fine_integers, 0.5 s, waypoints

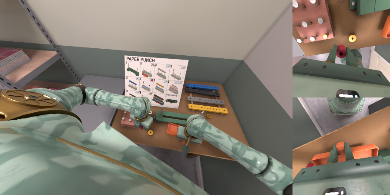R 334 -58 61, -1 0 -100, -22 98 0, 20. L 266 177 109, 1 -1 -100, 0 -100 1, 27. Base. Camera 91 40 654, 53 33 -78, 53 -85 0
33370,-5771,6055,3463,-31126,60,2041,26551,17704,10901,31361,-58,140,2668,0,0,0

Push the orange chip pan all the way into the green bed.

34853,-2485,3655,6184,-30768,51,1159,26500,17634,10976,31353,-57,137,1874,-13,-75,-3
